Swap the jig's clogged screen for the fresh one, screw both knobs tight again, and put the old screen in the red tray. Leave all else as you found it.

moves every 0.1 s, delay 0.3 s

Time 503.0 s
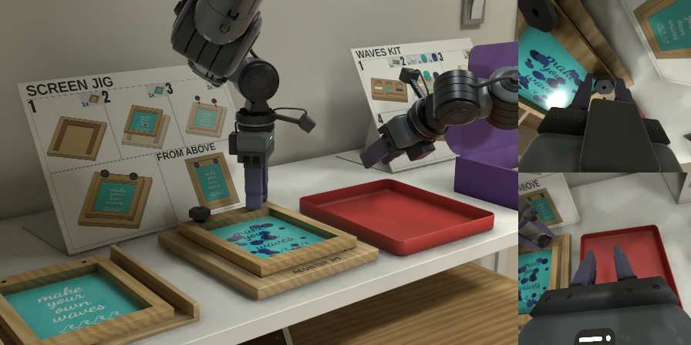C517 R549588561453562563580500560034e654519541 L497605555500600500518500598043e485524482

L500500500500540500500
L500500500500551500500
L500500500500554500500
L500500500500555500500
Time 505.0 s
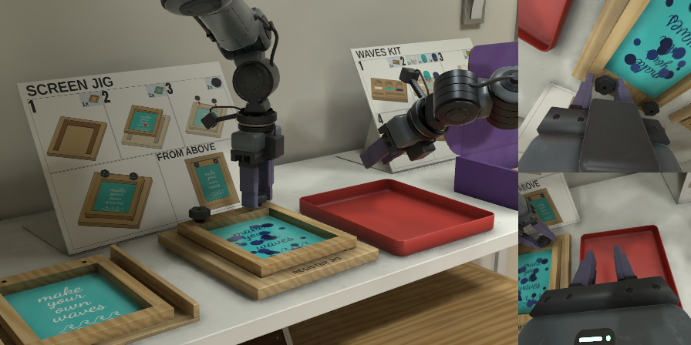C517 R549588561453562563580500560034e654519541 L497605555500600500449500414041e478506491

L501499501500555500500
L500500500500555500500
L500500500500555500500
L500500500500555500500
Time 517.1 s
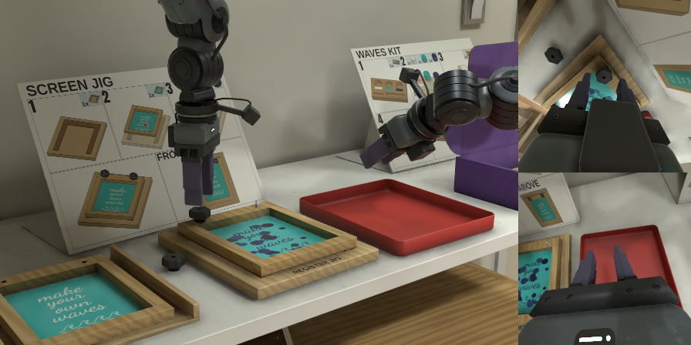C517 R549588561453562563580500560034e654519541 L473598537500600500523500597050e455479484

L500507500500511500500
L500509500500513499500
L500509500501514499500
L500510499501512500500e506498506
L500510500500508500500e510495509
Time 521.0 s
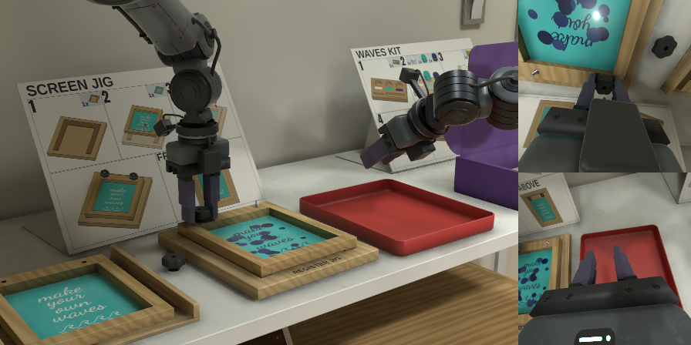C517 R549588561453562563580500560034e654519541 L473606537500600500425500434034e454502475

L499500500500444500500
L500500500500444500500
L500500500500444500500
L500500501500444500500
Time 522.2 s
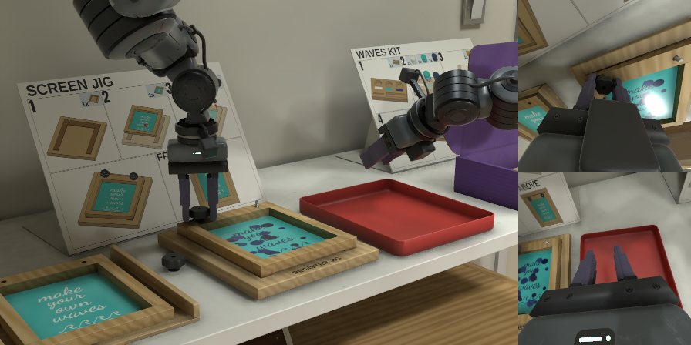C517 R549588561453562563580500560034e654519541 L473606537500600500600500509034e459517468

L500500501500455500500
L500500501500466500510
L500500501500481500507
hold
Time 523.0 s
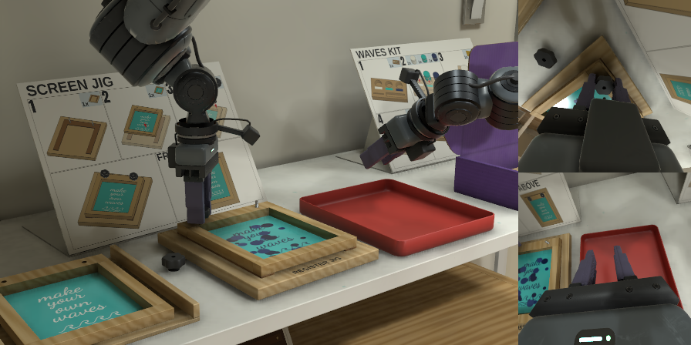C517 R549588561453562563580500560034e654519541 L473606537500600500518500598039e463524465

L500500500500514500500
L500500500500527500500
L500500500500541500500e493490503
L500500500500551500500
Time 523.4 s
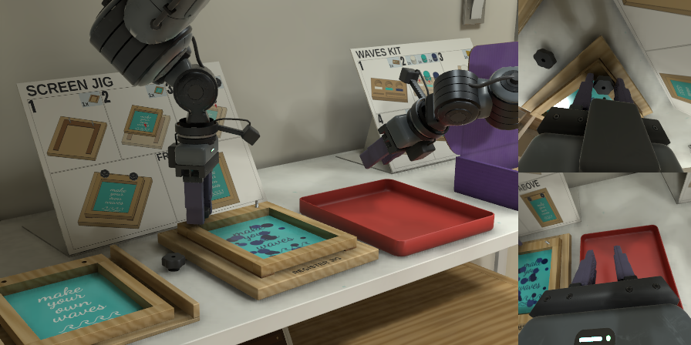C517 R549588561453562563580500560034e654519541 L473606537500600500520500598041e463524466

L500500500500555500500
L500500499500556500500
L500500499500557500500
L500499501500557500500
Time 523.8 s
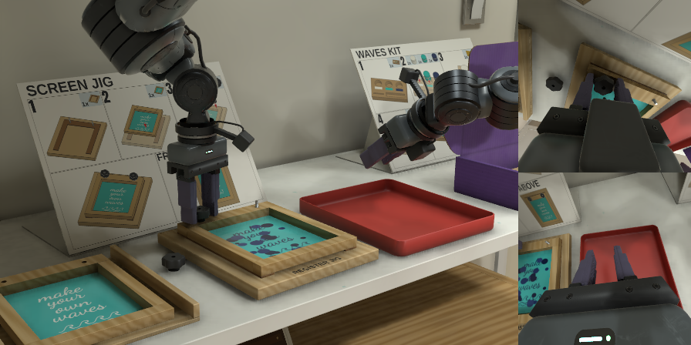C517 R549588561453562563580500560034e654519541 L473606537500600500572500570041e461520467

L500500501500556500500
L500500500500556500500
L500500499500556500500
L500500500500556500500e494486506
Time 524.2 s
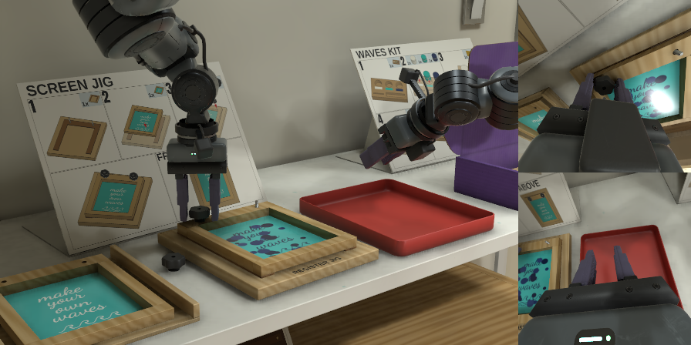C517 R549588561453562563580500560034e654519541 L473606537500600500599500490041e458516468

L500500501500557500500
L500499500500557500500
L500499500500556500500
L500500500500556500500
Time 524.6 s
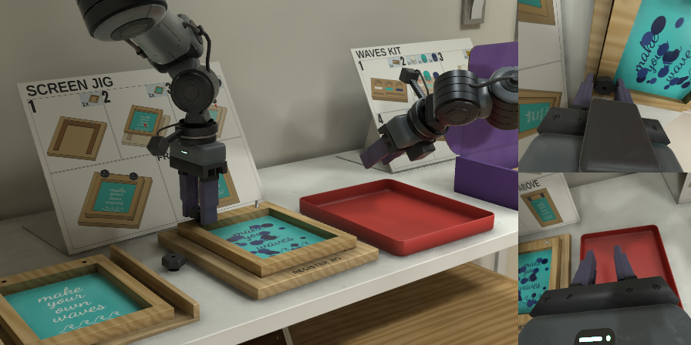C517 R549588561453562563580500560034e654519541 L473606537500600500565500424041e456511471

L500500500501556500500
L500500500501556500500
L500500500500557500500
L500500500500557500500
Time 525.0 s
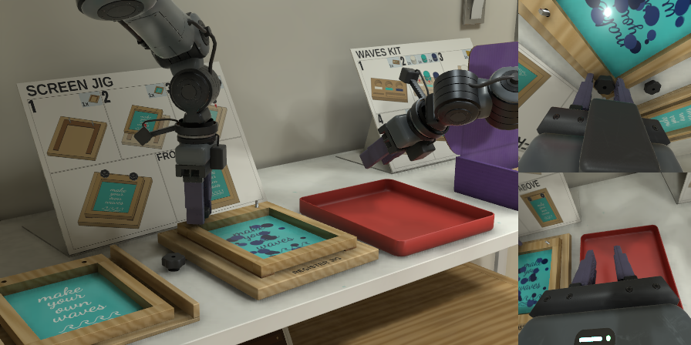C517 R549588561453562563580500560034e654519541 L473606537500600500472500404041e455505473

L500500500500556500500e500484508
L500500500500556500500
L500499501500556500500
L500500500500556500500
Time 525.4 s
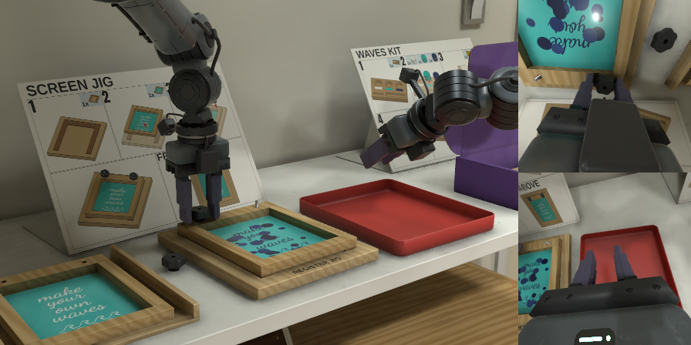C517 R549588561453562563580500560034e654519541 L473606537500600500408500460041e454500476

L500500500500557500500
L500500500500557500500
L500499500500556500500
L500499500500556500500
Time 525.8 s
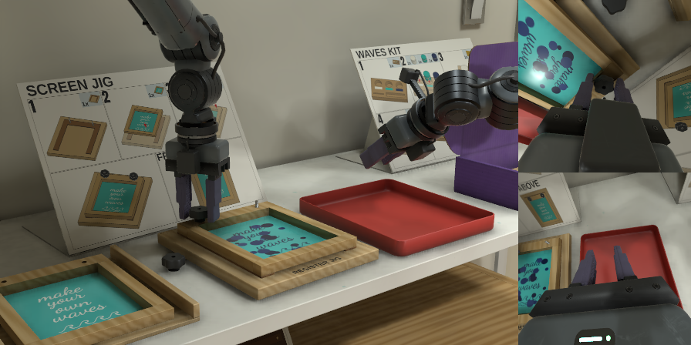C517 R549588561453562563580500560034e653519541 L473606537500600500410500544041e455494480

L500500500500556500500
L500500499500554500500
L500500500500545500500
L500500500500534500460e508485509
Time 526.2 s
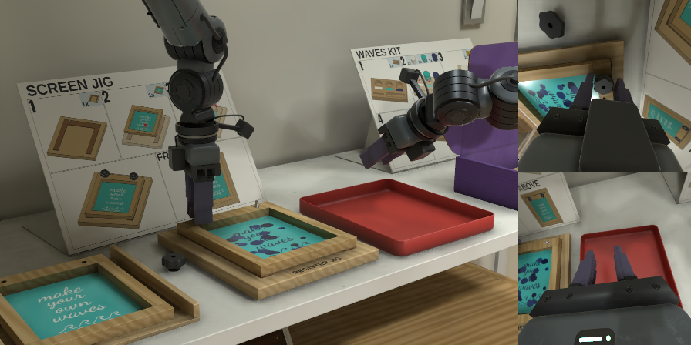C517 R549588561453562563580500560034e653519541 L473606537500600500477500597041e456487484

L500500500500518500500
hold
L500500500500501500500
hold
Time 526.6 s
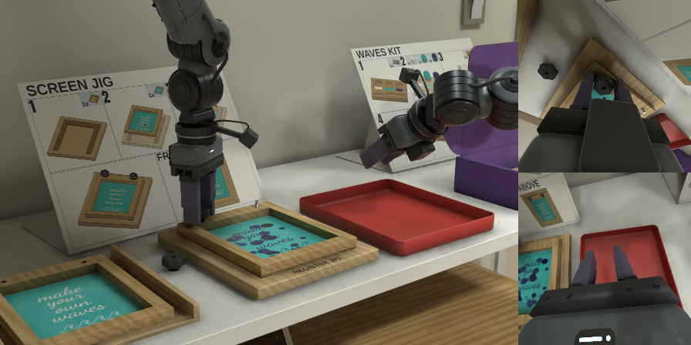C517 R549588561453562563580500560034e654519541 L473606537500600500545500589041e459481488

hold
hold
hold
hold
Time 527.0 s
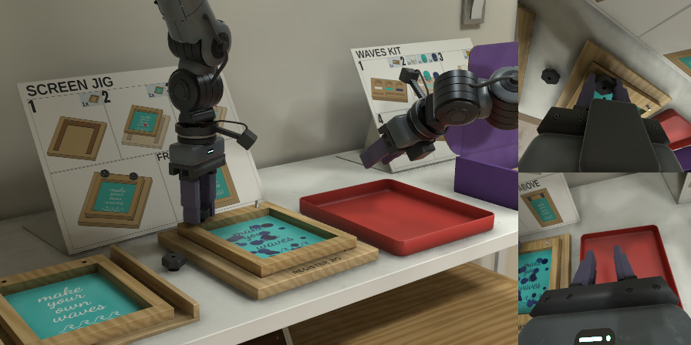C517 R549588561453562563580500560034e654519541 L473606537500600500550500587034e460480488

L500500500500486499500
L500500500500471499500
L501500501500458500500
L501500501500448500500
L501500501500445500500
L500500501500444500500
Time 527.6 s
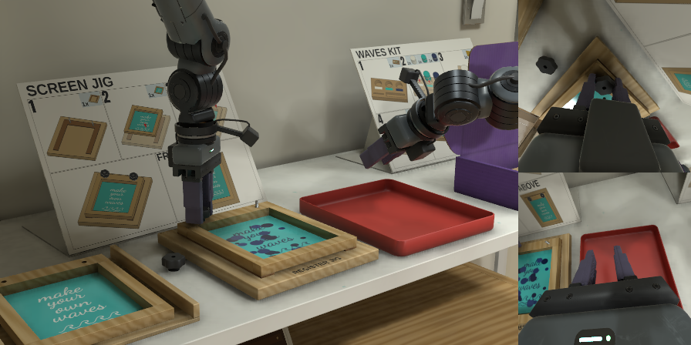C517 R549588561453562563580500560034e654519541 L473606537500600500530500595034e459482487

L500500501500443500500
L500500501500443500500
L500500501501443500500
L500500501501444500500
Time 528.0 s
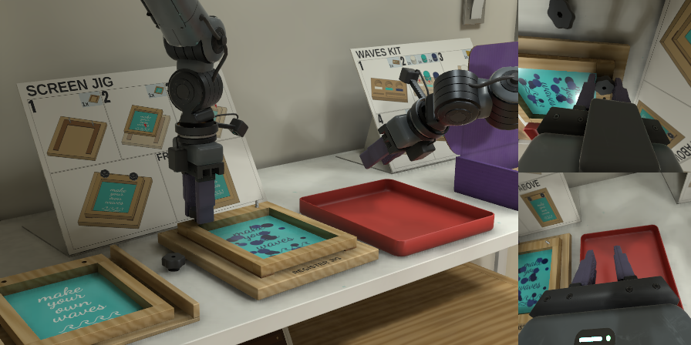C517 R549588561453562563580500560034e654519541 L473606536500600500440500580034e456488483

L500500501500444500500
L500500501500443500500
L500500501501443500500
L500500501501444500500e499510493
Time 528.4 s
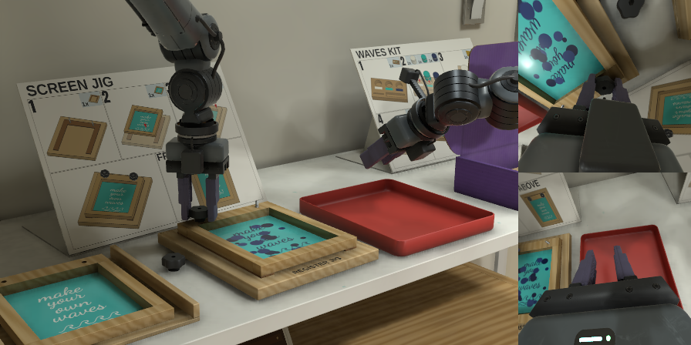C517 R549588561453562563580500560034e654519541 L473606536500600500400500506034e454495478

L500500501500444500500
L500500501500443500500
L499500501500444500500
L499500501500444500500
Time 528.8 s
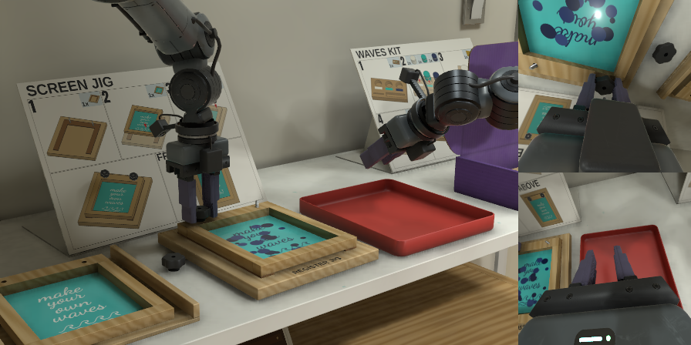C517 R549588561453562563580500560034e654519541 L473606536500600500432500427034e454501475

L499500500500443500500
L499500500500443500500
L499500500500444500500
L500500500500444500500
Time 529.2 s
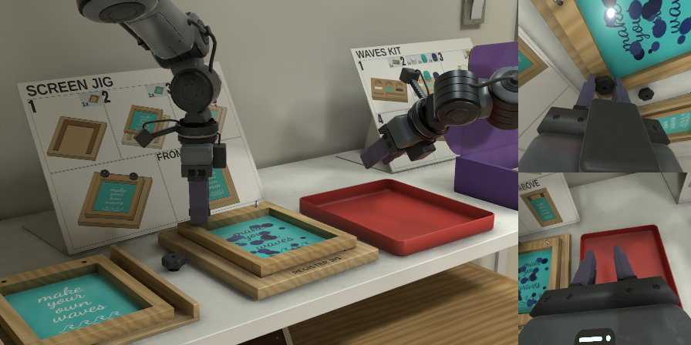C517 R549588561453562563580500560034e654519541 L473606537500600500513500401034e455507472

L500500500500444500500
L500500500500443500500e503508497
L500500500500443500500
L500500500500444500500
